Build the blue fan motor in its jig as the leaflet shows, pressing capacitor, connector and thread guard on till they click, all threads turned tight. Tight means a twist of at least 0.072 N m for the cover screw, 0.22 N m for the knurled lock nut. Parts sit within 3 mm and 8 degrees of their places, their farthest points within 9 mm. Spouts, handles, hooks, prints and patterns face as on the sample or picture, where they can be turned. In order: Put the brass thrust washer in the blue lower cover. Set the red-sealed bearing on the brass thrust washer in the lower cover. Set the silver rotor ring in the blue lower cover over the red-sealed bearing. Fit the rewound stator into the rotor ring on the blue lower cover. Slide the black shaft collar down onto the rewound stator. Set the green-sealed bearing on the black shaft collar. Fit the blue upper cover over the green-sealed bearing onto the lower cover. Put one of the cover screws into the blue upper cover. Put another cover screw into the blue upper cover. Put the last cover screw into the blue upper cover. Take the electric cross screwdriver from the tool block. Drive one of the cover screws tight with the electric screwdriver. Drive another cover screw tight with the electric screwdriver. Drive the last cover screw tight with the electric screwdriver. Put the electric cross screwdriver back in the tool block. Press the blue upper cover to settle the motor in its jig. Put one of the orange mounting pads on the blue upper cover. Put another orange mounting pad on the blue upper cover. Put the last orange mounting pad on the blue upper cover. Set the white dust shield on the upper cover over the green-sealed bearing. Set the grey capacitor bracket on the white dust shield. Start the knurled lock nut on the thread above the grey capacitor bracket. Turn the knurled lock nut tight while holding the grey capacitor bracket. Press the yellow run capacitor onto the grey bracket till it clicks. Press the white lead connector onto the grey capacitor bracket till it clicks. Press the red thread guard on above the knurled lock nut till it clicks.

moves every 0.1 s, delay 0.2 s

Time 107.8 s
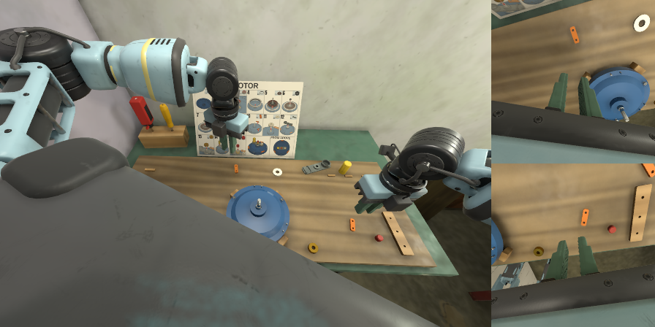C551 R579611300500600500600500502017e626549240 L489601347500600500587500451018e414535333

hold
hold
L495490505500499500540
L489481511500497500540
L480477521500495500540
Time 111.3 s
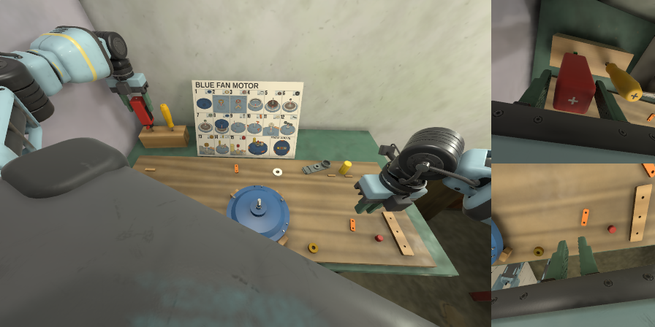C551 R579611300500600500600500502017e626549240 L400604402500600500600500503065e395543325

L500509500
hold
hold
L500500500500500500460
L500500500500500500460
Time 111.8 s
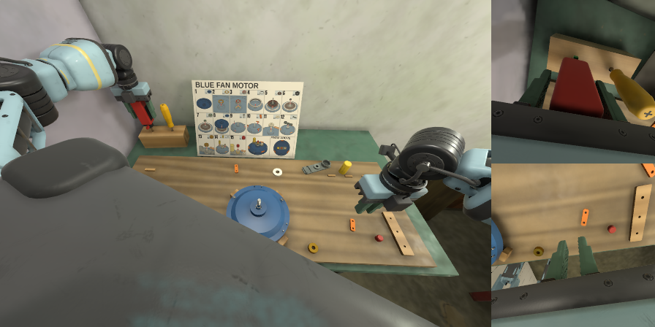C551 R579611300500600500600500502017e626549240 L401609402500600500600500504065e395544325

L500500500500500500460
L500500500500500500460
L500500500500500500490
L500500500500500500490
L500500500500500500490
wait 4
L500489500
L500476500
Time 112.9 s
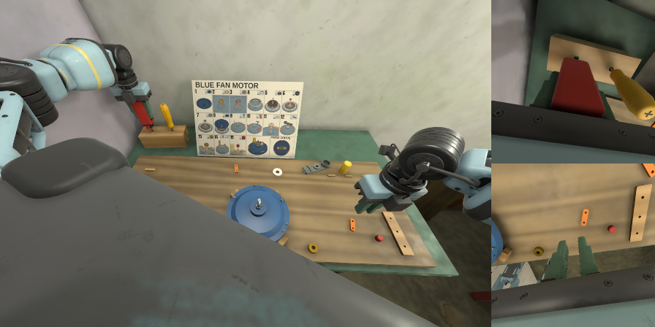C551 R579611300500600500600500502017e626549240 L400609402500600500600500504042e395544325

L500461500
L501451500
L501446500
L501445500e507479501
L500446500e511476503
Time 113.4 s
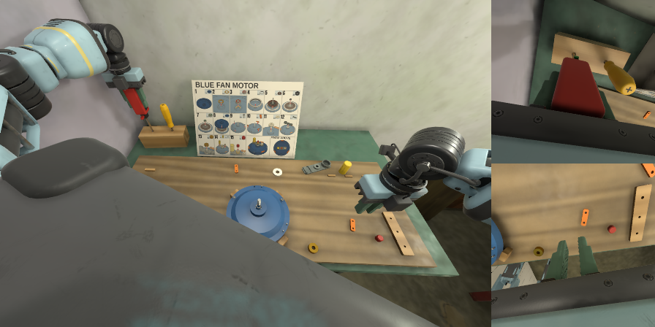C551 R579611300500600500600500502017e626549240 L400593401500600500600500504042e395540324

L502446499e514476505
L511450497e513479502
L522456494e509483500
L535468488e500488496
L545480484e495494494
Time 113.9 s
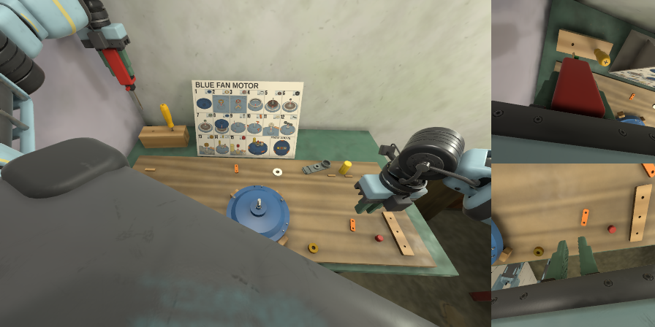C551 R579611300500600500600500502017e626549240 L404562400500600500600500504042e401526326

L548490480e493497494
L550496478
L550499476
L548502474
L546504472
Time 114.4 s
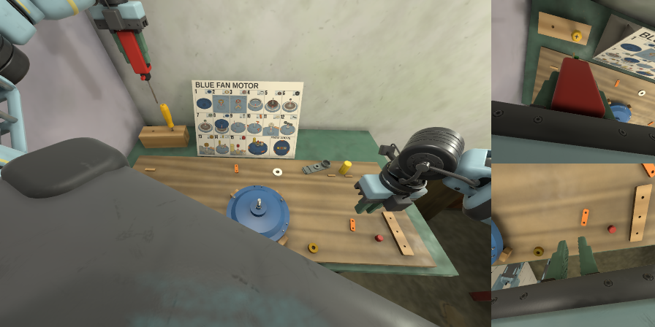C551 R579611300500600500600500502017e626549240 L429554390499600500600501504042e398524324

L545506470e500500500
L544508468e501498500
L543509466500500500500e503497501
L541510464e503498501
L539511462e505500503
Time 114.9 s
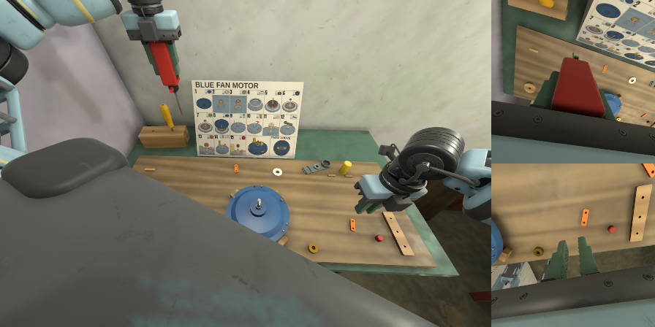C551 R579611300500600500600500502017e626549240 L451556376500600500600500504042e398524323

L537513461e505499503
L535515460e508497504
L533515459
L532515457
L529519456
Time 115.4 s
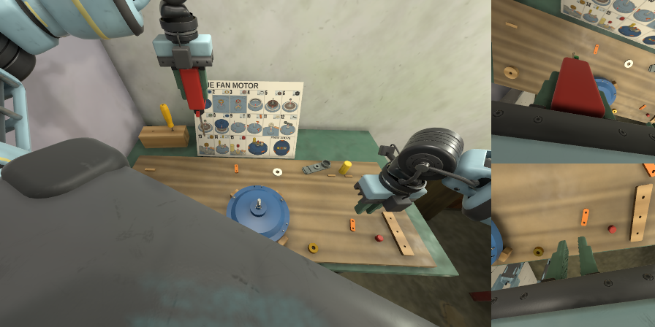C551 R579611300500600500600500502017e625549240 L473564352499600500600501504042e403523326

L526520456
L524522457e517497507
L522525458e518496507
L518528463
L513528472
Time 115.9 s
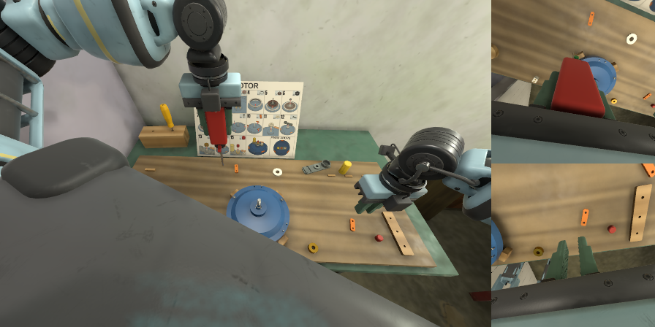C551 R579611300500600500600500502017e626549240 L487575329499600500600501504042e412522330

L507525484
L503518494
L500510499
hold
hold
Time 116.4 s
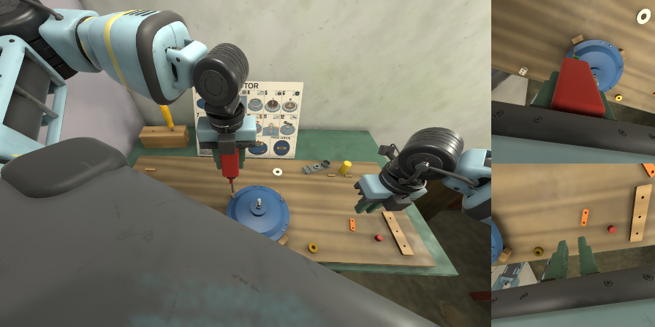C551 R579612300500600500600500502017e625549240 L492588319500600499600500504042e417525333

L501499500501500500500
L501499500
hold
hold
L501504499
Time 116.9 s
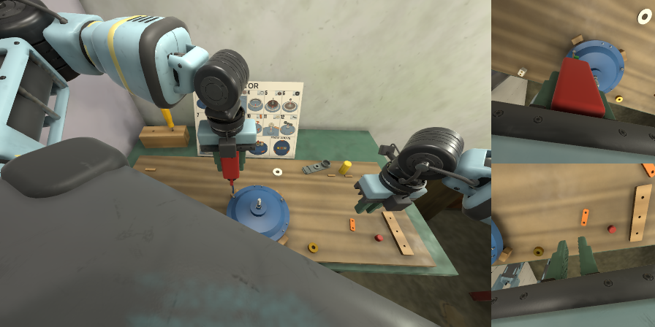C551 R579612300500600500600500502017e625549240 L492589319500600500600500504042e417525333

L502509499
L502509500
L501505500
L500504500
L500504500
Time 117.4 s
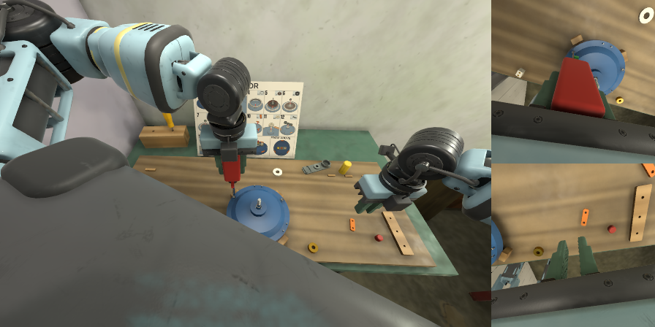C551 R580612300500600500600500502017e625549240 L493592319500600500600500504042e418526334

L500505500
L500507500
L500510501
L500513501
hold
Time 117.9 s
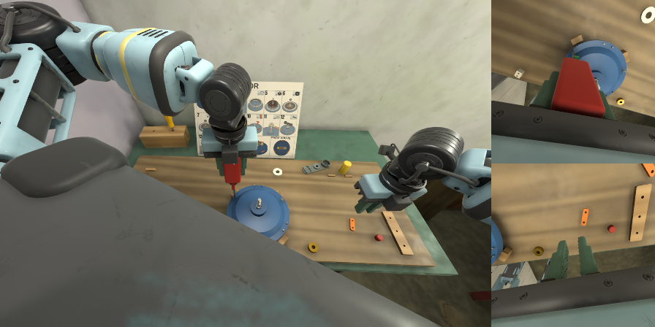C550 R580612301500600500600500502017e626549241 L493594319499600501600501504042e419527335

L499513501
hold
hold
hold
hold
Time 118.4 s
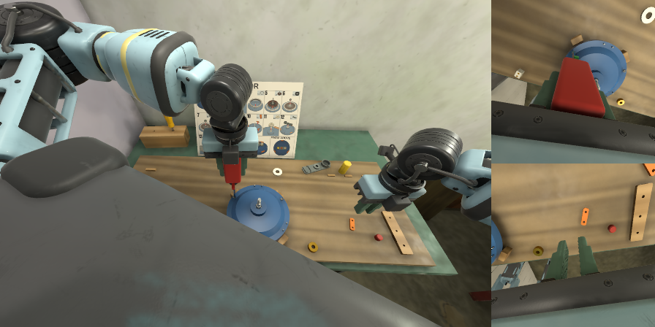C550 R580612301500600500600500502017e626549241 L493594319499600501600501504042e419528335

hold
hold
hold
hold
hold
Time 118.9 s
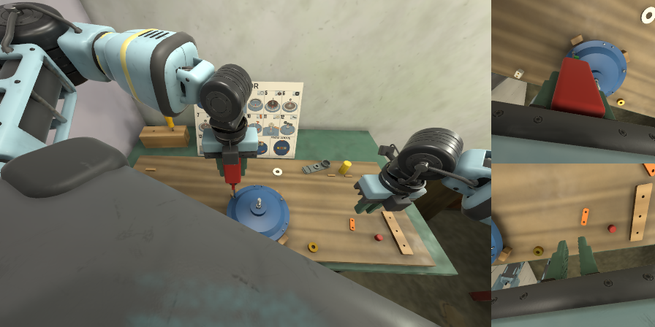C550 R580612301500600500600500502017e626549241 L493594319499600501600501504042e419528335

hold
hold
hold
hold
hold
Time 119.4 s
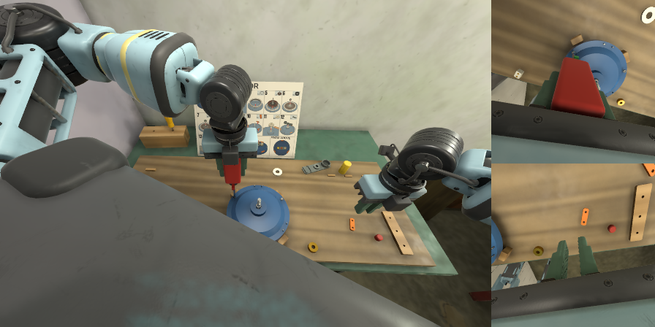C550 R580612300500600500600500502017e626549241 L493594319499600501600501504042e419528335

hold
hold
hold
hold
hold
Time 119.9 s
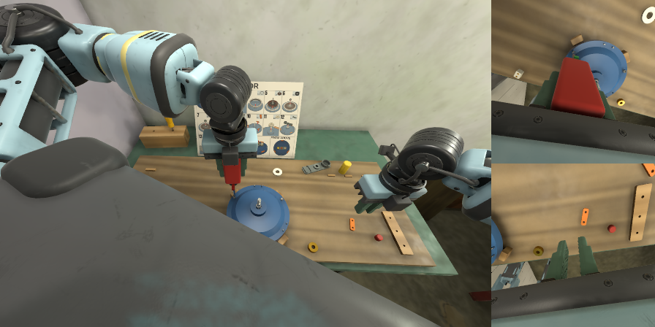C550 R580612300500600500600500502017e626549241 L493594319499600500600501505042e419528335

hold
hold
hold
hold
L500499501e499496499
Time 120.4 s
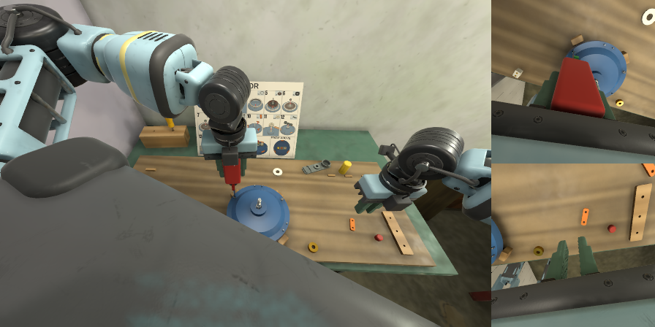C550 R580612301500600500600500502017e626549241 L493594319500600500600500506042e418528335

L501488499e499491498
L506475490e505485498
L512465477e514479498
L519470464e523478499
L525482455e529483500
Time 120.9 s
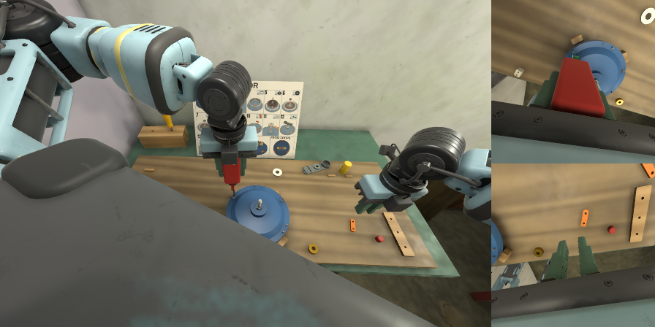C551 R579611300500600500600500502017e626549239 L493591316499600501600501506042e420524332

L523495456e534488501
L522501459e542489501
L520506462e544490498
L518510464
L512513475
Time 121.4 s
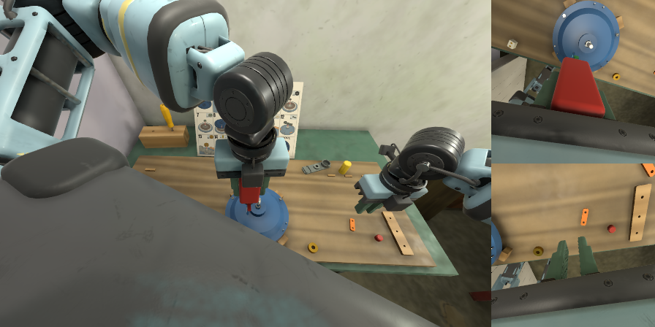C551 R579611300500600500600500502017e625549240 L504583296500600501600500504042e438515333

L506515487
L502510496
hold
hold
hold
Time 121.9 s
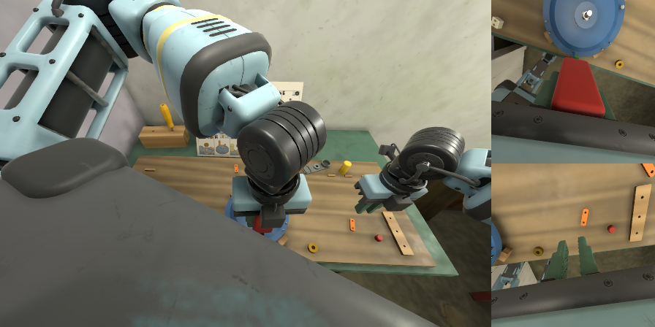C551 R579611300500600500600500502017e625549240 L510590284500600500600500504042e453515333

L501500501497500501500
L503501502494500502500
L502502501495500501500
L501503500
L500504500
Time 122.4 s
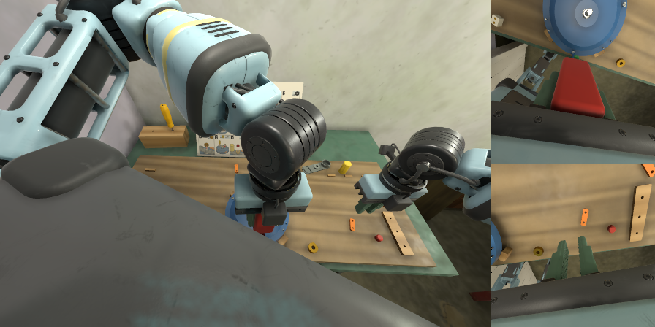C551 R579611300500600500600500502017e626549240 L511590285498600495600502504042e452517334

L500504500
L499506500
L499509500
L499512500
L500515501
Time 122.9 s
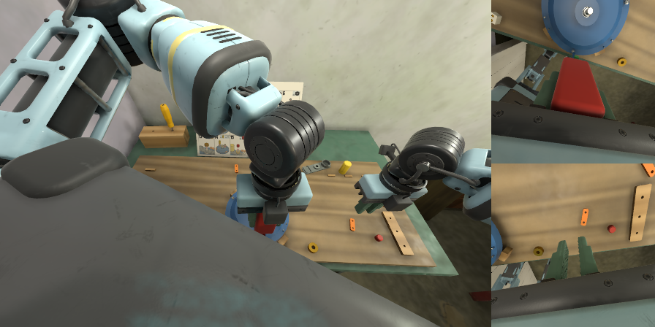C551 R579611300500600500600500502017e626549240 L511591285498600494600502504042e452518334

hold
hold
hold
hold
L498514500
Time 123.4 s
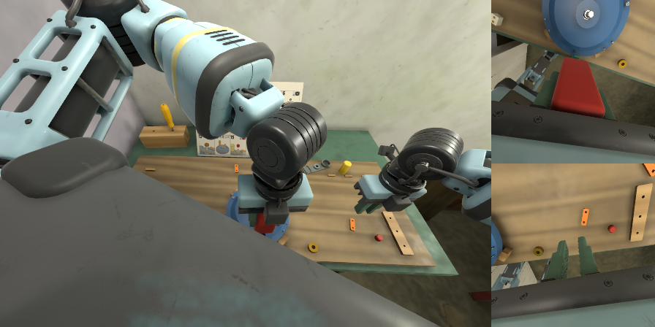C551 R579612300500600500600500502017e626549240 L511592285497600495600503504042e453518334

hold
hold
hold
hold
hold
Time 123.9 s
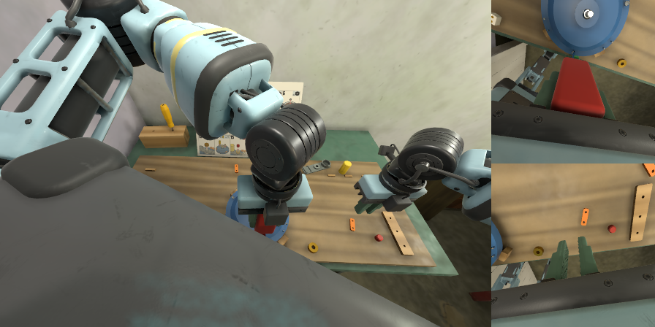C550 R579612300500600500600500502017e625549241 L511592285498600494600502504042e453519335

hold
hold
hold
hold
hold
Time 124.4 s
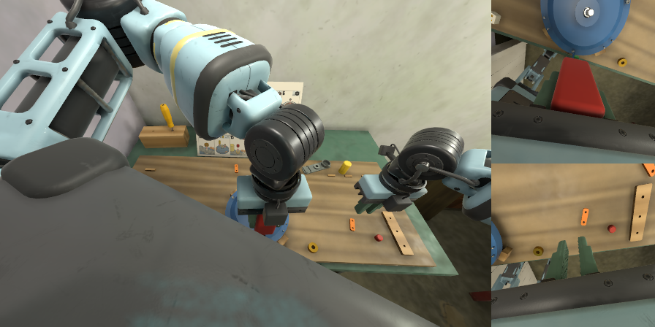C550 R579611300500600500600500502017e626549240 L511592285497600494600503504042e453519335

hold
hold
hold
L498511501
hold
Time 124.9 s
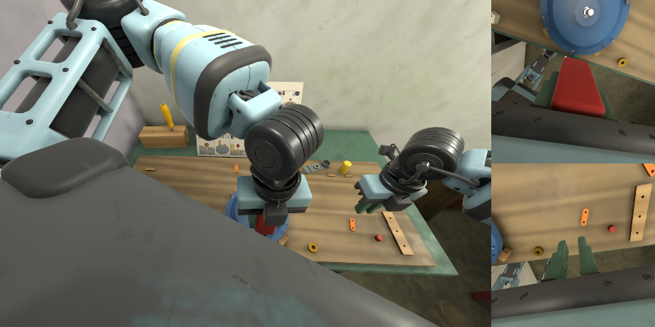C550 R579611300500600500600500502017e626549240 L511592285499600493600502504042e453519335

hold
hold
L499511502502500500500
L500511503
hold
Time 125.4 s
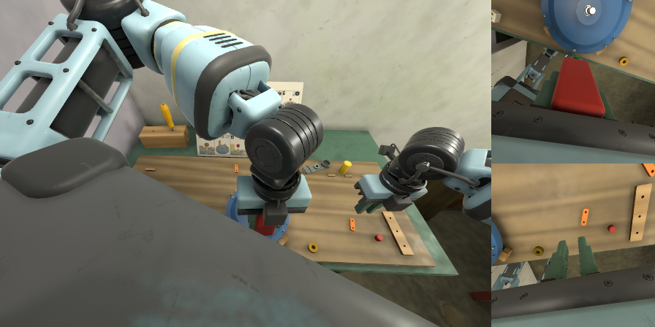C550 R579611300500600500600500502017e626549240 L511593284497600492600503504042e453520335

hold
hold
hold
hold
hold
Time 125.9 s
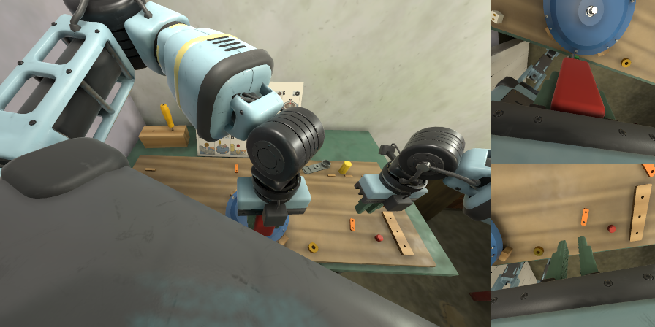C551 R579611300500600501600500502017e626549240 L510593284496600492600505504042e454520335

hold
hold
hold
hold
hold
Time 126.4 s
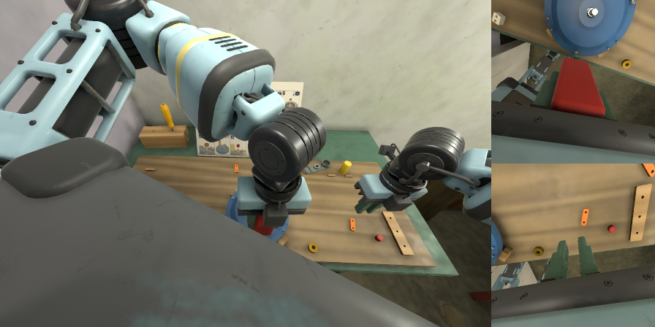C551 R579611300500600500600500502017e626549240 L510593285495600494600505504042e454519334

L503500501
L503492501
L502487500
L502485500
L500491500
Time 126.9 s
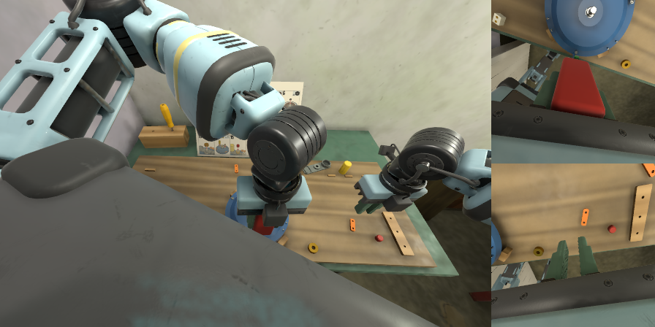C551 R579611300500600500600500502017e626549240 L511591284496600494600504504042e452518334

L500497500
hold
hold
hold
L500503501
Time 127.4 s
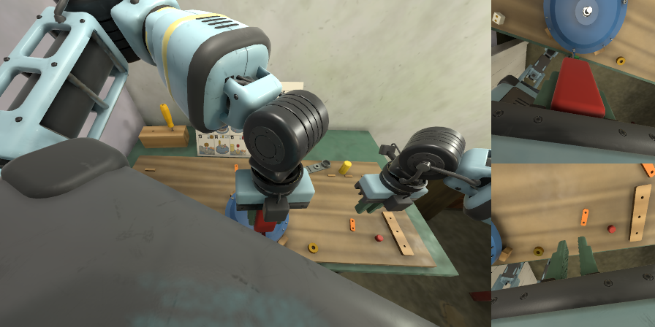C551 R579611300500600500600500502017e625549240 L511588285498600494600502504042e452517334

L500506502
L500506501
L500505500
L500505500
L500505500
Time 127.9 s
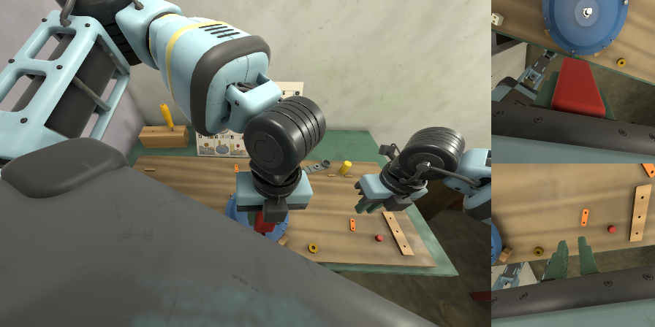C551 R579611300500600500600500502017e625549240 L511591285498600494600502504042e452518334

L500506499e502500500
L499507499e502500500
L500507500
L499510500
hold
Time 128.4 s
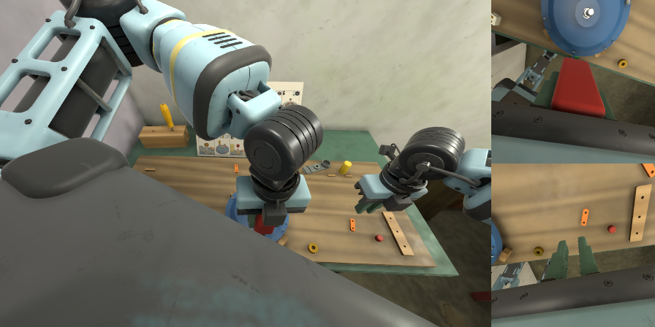C551 R579611300500600500600500502017e626549240 L511593285498600494600502504042e453518334

hold
hold
hold
hold
hold
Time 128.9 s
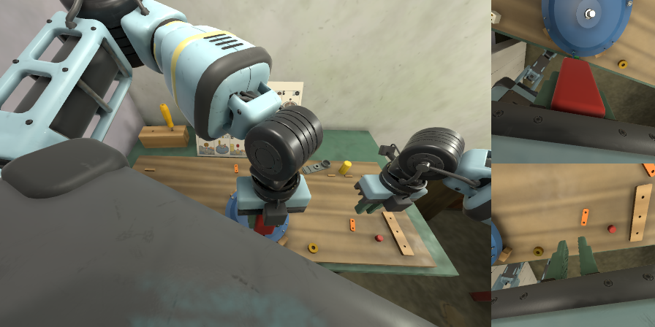C551 R579611300500600500600500502017e625549240 L511593285497600494600503506042e453519334

hold
hold
hold
L499497500
L500485502
L505472509
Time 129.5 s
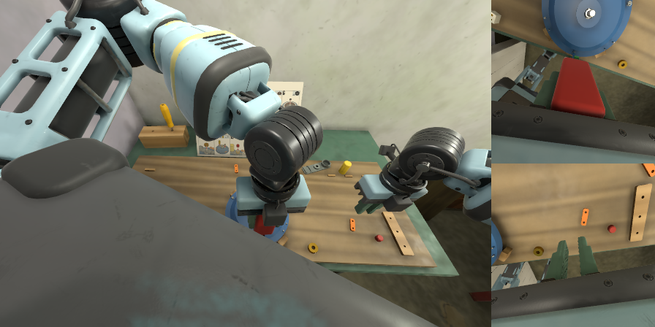C551 R579611300500600500600500502017e626549240 L511593285498600494600502506042e452518334

L513463519
L519471531
L523486539
L525496543e506505501
L525502543e509506501
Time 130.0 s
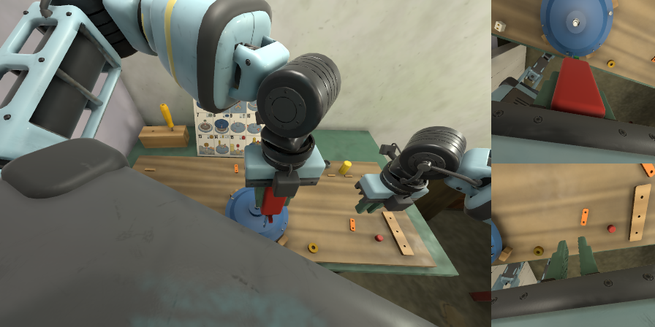C550 R579611300500600501600500502017e626549240 L517580296498600494600502504042e450516334

L523509539e511512503
L520517534e513515504
L513520522e510513503
L506519510e505510502
L502510503e502505501
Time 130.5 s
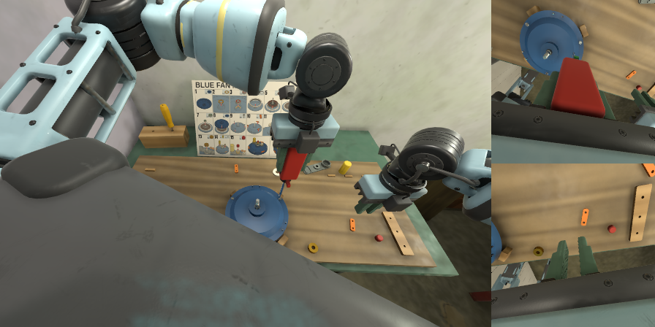C551 R579611300500600500600500502017e625549240 L529585316498600494600503504042e455522335

L500503500e501501500
hold
hold
L500500500
hold
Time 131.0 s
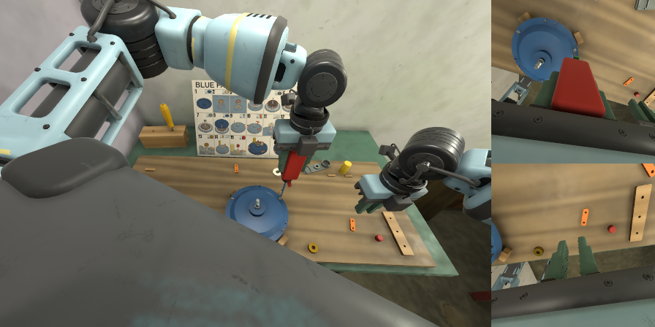C551 R579611300500600500600500502017e626549240 L530589318498600494600502504042e456524335

L500500500
L499504498502500499500
L498508496504500498500
L498508497504500498500
L500505499
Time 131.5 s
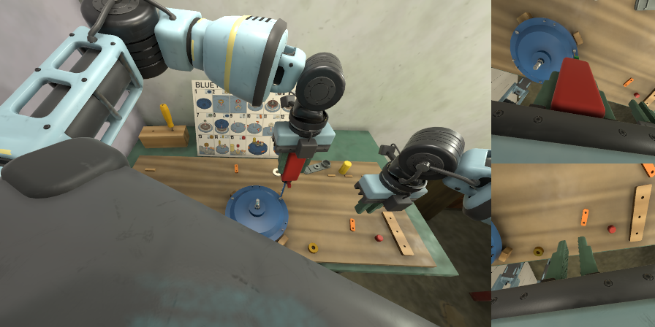C551 R579611300500600500600500502017e625549240 L530591317499600496600501504042e456524335

L500504499
L500505500
L500506500
L500509500
L500512500
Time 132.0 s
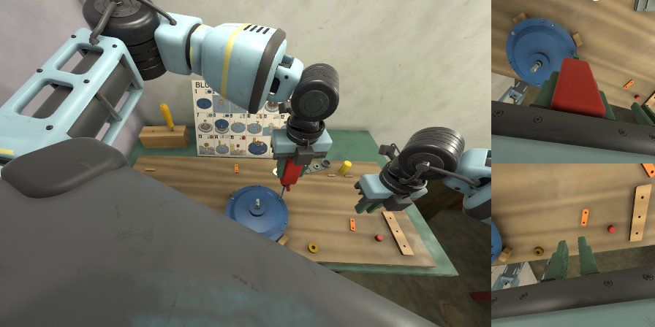C551 R579611300500600500600500502017e626549240 L530593317501600499600499504042e455525336

L500515501
hold
L499515501499500500500
hold
hold
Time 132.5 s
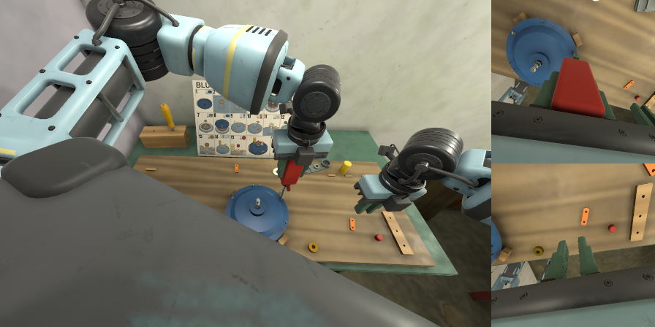C550 R580612300500600500600500502017e626549241 L530594317500600499600500504042e456525336

hold
hold
hold
hold
hold
